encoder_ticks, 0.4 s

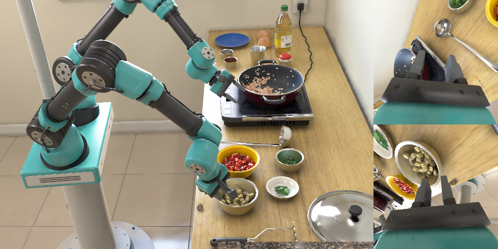R joints 21 33 101 2 31 21, 588 -471 117, 26 25 -93, -67 -65 -36, 24. L joints -25 45 98 56 -20 54, 699 -33 208, 77 -27 -58, -63 -29 -72, 44. Camera 535 -1554 1098, -2 83 -55, 100 -2 -8
2288,2419,3193,2068,2400,2285,24,1764,2558,3161,2680,1823,2658,44

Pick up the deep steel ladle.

2289,2423,3192,2045,2401,2299,24,1751,2641,3120,2792,1749,2977,44
